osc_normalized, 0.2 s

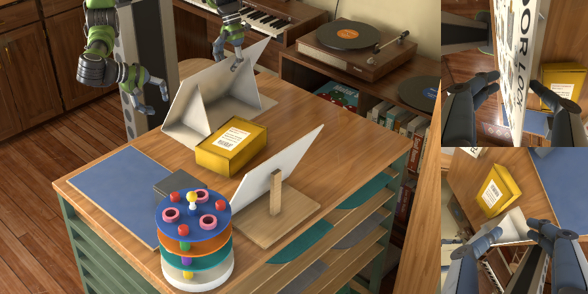R 533 -290 232, 15 50 -86, -21 -83 -52, 40, tips 0 -29 145, 12 28 147, -12 28 147. L 459 23 237, -20 -11 -97, 97 10 -21, 50, tips 0 34 146, 12 -32 147, -12 -33 147. Base. Camera 1871 -937 1160, -67 44 -60, 57 82 -4

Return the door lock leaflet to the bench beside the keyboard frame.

[0.000, 0.000, 0.000, 0.000, 0.000, 0.000, 0.37, 0.000, 0.000, 0.000, 0.000, 0.000, 0.000, 0.000, 0.000, 0.000, 0.006, 0.000, 0.015, 0.000, 0.000, 0.000, 0.21, 0.000, 0.000, 0.000, 0.000, 0.000, 0.000, 0.000, 0.000, 0.000, 0.000, 0.000, 0.000]
